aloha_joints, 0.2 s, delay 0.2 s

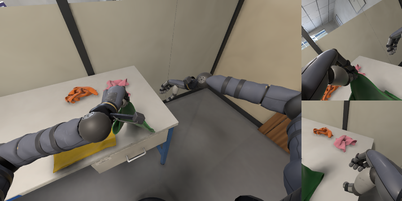R joints 79 55 -93 89 114 -28 0, 613 -180 963, -5 52 -86, 91 37 17, 43, tips 15 18 124, 21 76 125, 4 76 125, -13 77 121, -28 79 109. L joints 58 31 -68 135 4 -90 73, 500 24 1072, 52 -19 -83, -83 12 -55, 0, tips 15 -40 125, 22 -49 125, 4 -49 126, -12 -47 121, -28 -49 109. Torso joints 714. Base. Head -10 45. Camera 130 -14 1427, 70 -12 -71, -17 -98 0
[1.019, 0.542, -1.189, 2.357, 0.070, -1.567, 1.277, 0.00, 0.015, -0.040, 0.125, 0.022, -0.049, 0.125, 0.004, -0.049, 0.126, -0.012, -0.047, 0.121, -0.028, -0.049, 0.109, 1.374, 0.963, -1.622, 1.546, 1.989, -0.481, -0.004, 0.45, 0.015, 0.018, 0.124, 0.021, 0.076, 0.125, 0.004, 0.076, 0.125, -0.013, 0.077, 0.121, -0.028, 0.079, 0.109, 0.714, 0.000, 0.000, 0.000, -0.175, 0.786]

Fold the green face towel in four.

[1.152, 0.495, -1.039, 2.326, 0.287, -1.675, 1.246, 0.00, 0.019, -0.075, 0.107, 0.019, -0.031, 0.117, 0.005, -0.039, 0.121, -0.012, -0.047, 0.121, -0.028, -0.049, 0.109, 1.377, 0.964, -1.622, 1.548, 1.988, -0.482, -0.002, 0.45, 0.015, 0.018, 0.124, 0.021, 0.075, 0.125, 0.004, 0.076, 0.125, -0.013, 0.077, 0.121, -0.028, 0.079, 0.109, 0.712, 0.000, 0.000, 0.000, -0.175, 0.785]
